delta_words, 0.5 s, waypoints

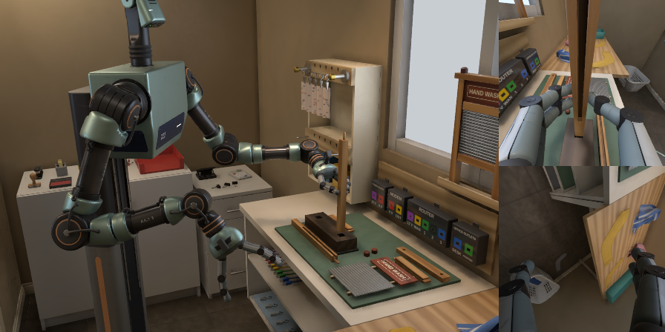R -14 625 1049, 56 79 -24, 82 -56 9, 126, tips 0 -80 142, 12 79 144, -12 79 144. L 290 581 1536, 35 36 -87, -93 2 -37, 15, tips 0 14 144, 12 -18 146, -12 -18 146. Base. Camera 803, -1 30 95, 100 3 0

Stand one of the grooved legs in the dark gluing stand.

R left 1 tipaway 0t500500501i500500500m500500500 L right 2 down 25 away 1 close 15t500467480i500531485m500532483 B500500500
